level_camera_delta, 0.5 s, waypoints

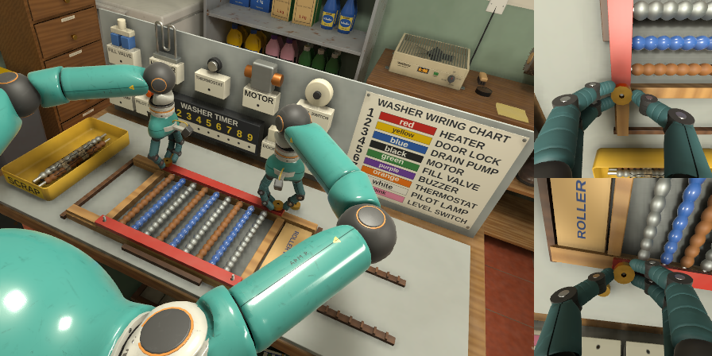R 100 643 683, 0 100 -1, -98 0 20, 18, tips 0 -19 145, 12 16 146, -12 17 146. L -200 641 815, 1 100 0, -46 1 -89, 19, tips 0 19 145, 12 -17 146, -12 -17 146. Base. Camera 710, 7 64 77, 99 -11 0

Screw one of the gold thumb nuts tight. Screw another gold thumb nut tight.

R501497501500466500510t500496500i500505500m500505500 L501498500500466500510t500505500i500495500m500495500 B500500500
